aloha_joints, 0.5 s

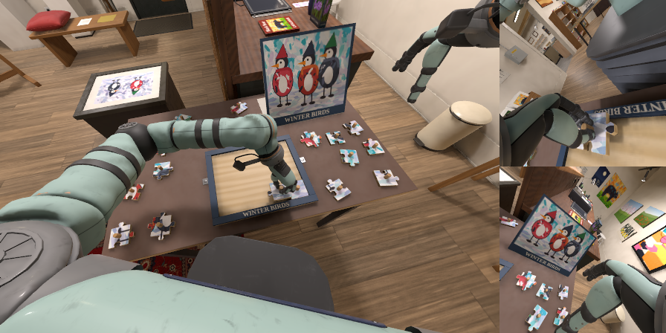R joints 93 80 -55 118 -134 102 -152, 502 -247 315, 0 0 -100, 100 0 0, 81, tips 13 -10 103, 18 89 104, 3 90 105. L joints 66 34 -64 109 110 -77 -17, 346 -46 60, 0 1 -100, 45 89 0, 4, tips 13 -30 104, 21 -45 106, 6 -47 105. Torso joints 221. Camera 144 -8 529, 48 13 -87, 18 -98 -4
[1.155, 0.601, -1.113, 1.903, 1.922, -1.339, -0.294, 0.05, 0.013, -0.030, 0.104, 0.021, -0.045, 0.106, 0.006, -0.047, 0.105, 1.616, 1.392, -0.966, 2.053, -2.343, 1.786, -2.645, 1.00, 0.013, -0.010, 0.103, 0.018, 0.089, 0.104, 0.003, 0.090, 0.105, 0.221]

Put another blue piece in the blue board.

[1.126, 0.591, -1.121, 1.887, 1.894, -1.324, -0.322, 0.00, 0.014, -0.040, 0.101, 0.019, -0.040, 0.104, 0.005, -0.041, 0.103, 1.615, 1.392, -0.966, 2.052, -2.342, 1.785, -2.646, 1.00, 0.013, -0.010, 0.103, 0.018, 0.089, 0.104, 0.003, 0.090, 0.105, 0.221]
